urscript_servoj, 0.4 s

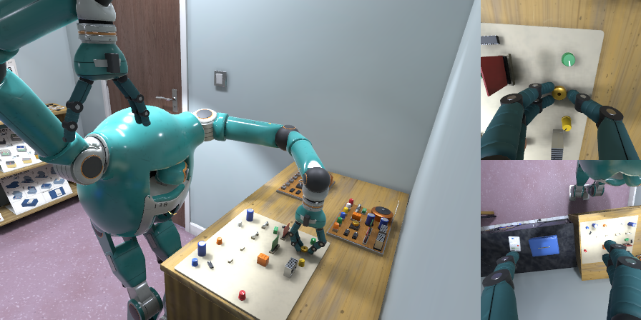R joints 29 146 29 86 -31 113 121, 330 -291 448, 0 0 -100, 0 100 0, 126, tips 0 -75 146, 12 74 147, -12 74 147. L joints 104 50 -74 78 -91 87 55, 594 144 26, 1 0 -100, 100 7 1, 19, tips 0 19 145, 12 -18 147, -12 -17 147. Torso joints 402. Base. Camera 850 -575 624, -54 74 -40, 79 61 5
servoj([0.5064, 2.5560, 0.5088, 1.4934, -0.5378, 1.9781, 2.1107]) # right
rq_move(0) # right
set_thumb([0.000, -0.075, 0.146]) # right
set_index([0.012, 0.074, 0.147]) # right
set_middle([-0.012, 0.074, 0.147]) # right
servoj([1.8119, 0.8668, -1.2879, 1.3547, -1.5800, 1.5105, 0.9598]) # left
rq_move(216) # left
set_thumb([0.000, 0.019, 0.145]) # left
set_index([0.012, -0.018, 0.147]) # left
set_middle([-0.012, -0.017, 0.147]) # left
set_torso([0.402])
set_base([0.000, 0.000, 0.0000])

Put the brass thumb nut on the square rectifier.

rq_move(255) # left
set_thumb([0.000, 0.008, 0.142]) # left
set_index([0.012, -0.009, 0.144]) # left
set_middle([-0.012, -0.008, 0.144]) # left
